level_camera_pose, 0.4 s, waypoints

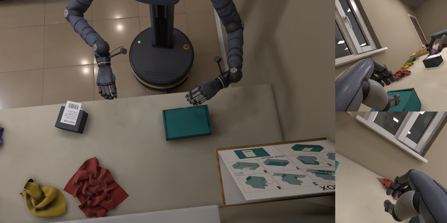R -251 1132 370, 18 79 -59, 2 -60 -80, 13, tips 16 36 122, 21 62 124, 4 66 125, -13 68 122, -27 70 109. L 110 1117 357, -70 67 -24, 52 71 47, 28, tips 15 -25 124, 21 -68 126, 4 -68 126, -13 -69 122, -28 -71 109. Base. Camera 1279, 0 97 24, 100 0 0
R437783342518579441502440420013t500500500i500500500m500500500r500500500l500500500 L527779339430567476552571547028t500500500i500500500m500500500r500500500l500500500 B500500500

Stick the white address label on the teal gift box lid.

R408783343529562427503423436025t499490503i500505502m500501501 L524778324459591490581541541028
